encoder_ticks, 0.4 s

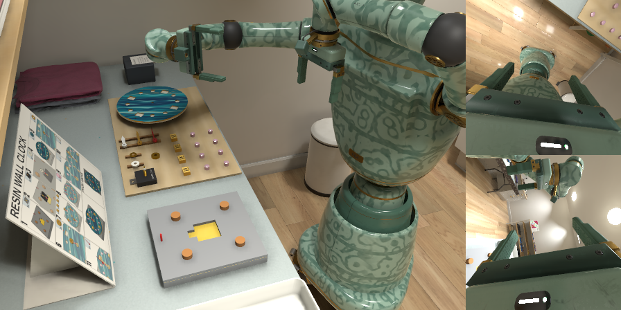R joints 95 48 -71 69 -39 111 -31, 527 -193 359, -38 92 12, -5 -15 99, 110. L joints 147 11 -95 106 164 -101 121, 349 -13 300, 0 0 -100, 0 -100 0, 110. Torso joints 230. Base. Camera 1049 694 820, -43 -67 -60, -85 53 1
3132,2589,1242,2838,1609,3314,1696,110,3717,2178,969,3251,3912,901,3426,110,230,0,0,2048

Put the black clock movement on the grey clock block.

3214,2593,1162,2861,1369,3235,1289,110,3717,2178,969,3251,3912,902,3426,110,230,0,0,2048
